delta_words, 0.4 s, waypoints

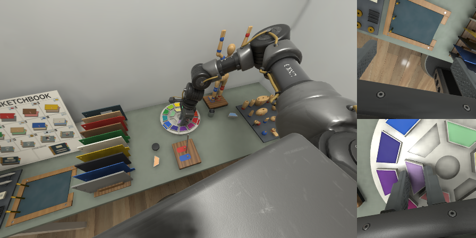R 17 597 437, -25 97 -4, -16 0 99, 22. L -569 326 109, 0 100 0, 91 0 42, 110. Base. Head -25 53. Camera 636, 0 80 60, 100 0 0

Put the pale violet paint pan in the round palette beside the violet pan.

R down 9 near 1 ccw 1 tipleft 1 close 5 L right 1 away 1 B500500500 E500500
